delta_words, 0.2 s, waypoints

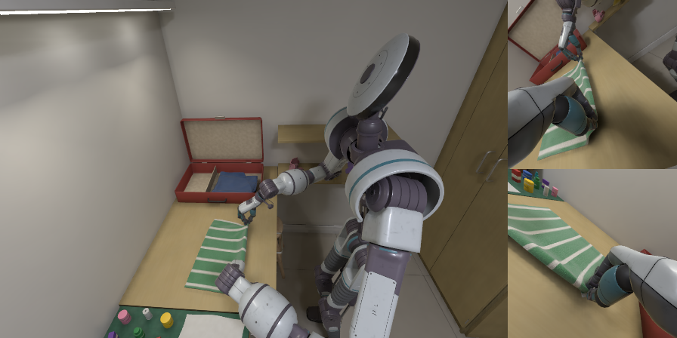R -98 1009 958, -10 100 0, -99 -9 -8, 0, tips 20 46 154, 29 63 155, 7 59 152. L -126 1009 591, -9 100 0, 0 0 -100, 0, tips 19 -51 153, 25 -66 156, 9 -56 78. Base. Camera 1056, -3 56 83, 100 6 0

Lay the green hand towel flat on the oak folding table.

R right 1 down 1 away 1 tipaway 0t504518493i500491496m499505500 L right 1 near 2 tipaway 0t504487494i502517493m500501504 B500500500
